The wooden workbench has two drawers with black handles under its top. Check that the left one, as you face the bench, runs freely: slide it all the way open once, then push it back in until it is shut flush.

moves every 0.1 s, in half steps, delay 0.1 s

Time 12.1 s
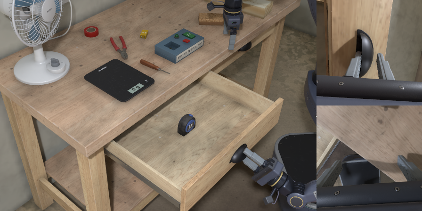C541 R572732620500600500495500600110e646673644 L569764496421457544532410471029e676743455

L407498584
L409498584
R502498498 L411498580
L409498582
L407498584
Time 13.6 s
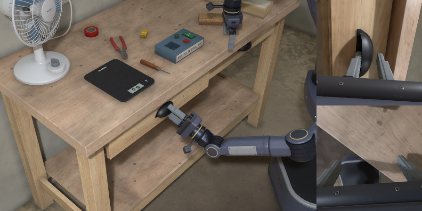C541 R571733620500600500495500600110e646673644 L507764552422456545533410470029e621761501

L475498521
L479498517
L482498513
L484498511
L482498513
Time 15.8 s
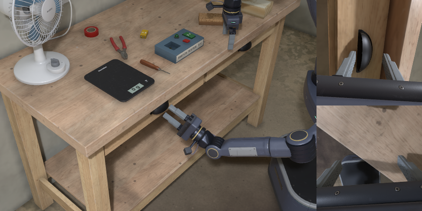C541 R571733620500600500495500600110e646673644 L509767550420459544531409472052e623762499

L562500443
L552498454
L537500469
L525498479
L514498489
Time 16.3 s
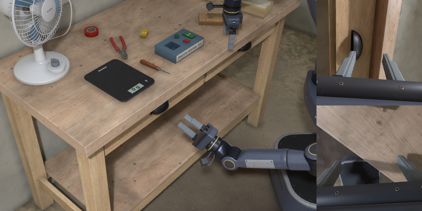C541 R571733620500600500495500600110e646673644 L522768538420459544531409472052e634760483

hold
hold
L502498502
hold
R502498500
hold
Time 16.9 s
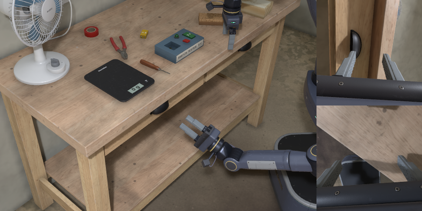C541 R571733620500600500495500600110e646673644 L524768537420459544531409472052e635760481

hold
L502498500
hold
hold
hold
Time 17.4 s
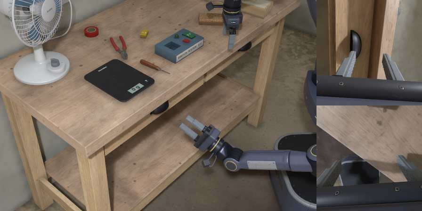C541 R571733620500600500495500600110e646673644 L524768537420459544531409472052e635760481

hold
hold
hold
hold
hold
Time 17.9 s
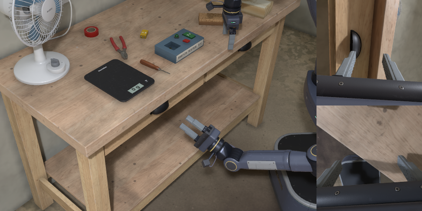C541 R571733620500600500495500600110e646673644 L524768537420459544531409472052e635760481

done
